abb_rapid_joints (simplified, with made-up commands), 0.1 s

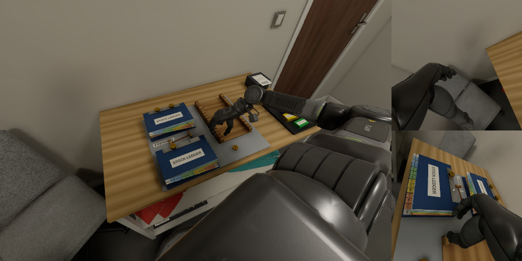R joints -25 74 10 101 107 -53 -52, 338 -411 110, -4 10 -99, 69 73 4, 35, tips 15 22 125, 24 71 125, 7 72 125, -10 40 66, -22 39 59. L joints 86 34 -50 97 58 -106 47, 525 172 441, 0 0 -100, -100 0 0, 96, tips 15 12 123, 21 -106 124, 4 -106 125, -13 -107 122, -28 -104 102. Torso joints 375. Base. Head -38 50. Camera 53 -49 663, 50 -40 -77, -62 -79 0
T_ROB_R: MoveAbsJ [-25.2,74.0,10.2,101.5,106.8,-52.8,-51.5], v10, fine, tool0;
T_ROB_R: g_MoveTo 34.8;
T_ROB_R: Set_thumb [14.8,21.9,124.5];
T_ROB_R: Set_index [23.7,71.4,125.4];
T_ROB_R: Set_middle [6.7,72.1,125.3];
T_ROB_R: Set_ring [-9.5,39.6,65.8];
T_ROB_R: Set_little [-21.6,38.9,59.3];
T_ROB_L: MoveAbsJ [86.3,33.6,-50.1,97.0,57.6,-105.8,46.9], v10, fine, tool0;
T_ROB_L: g_MoveTo 96.0;
T_ROB_L: Set_thumb [15.1,12.0,123.1];
T_ROB_L: Set_index [21.1,-105.7,124.2];
T_ROB_L: Set_middle [4.0,-106.2,125.3];
T_ROB_L: Set_ring [-12.5,-106.9,121.5];
T_ROB_L: Set_little [-28.1,-104.4,102.2];
Set_torso [375.3];
Set_base [0.0,0.0,0.0];
Set_head [-38.1,50.0];

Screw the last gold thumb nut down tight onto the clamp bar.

T_ROB_R: MoveAbsJ [-35.9,68.6,22.5,98.4,107.3,-59.3,-64.2], v500, fine, tool0;
T_ROB_R: g_MoveTo 35.0;
T_ROB_R: Set_thumb [14.9,21.9,124.5];
T_ROB_R: Set_middle [7.3,72.2,125.1];
T_ROB_R: Set_ring [-9.5,39.7,65.4];
T_ROB_R: Set_little [-21.5,38.9,59.0];
T_ROB_L: MoveAbsJ [86.3,33.6,-50.1,97.1,57.6,-105.8,46.9], v10, fine, tool0;
Set_base [0.0,-0.1,0.0];
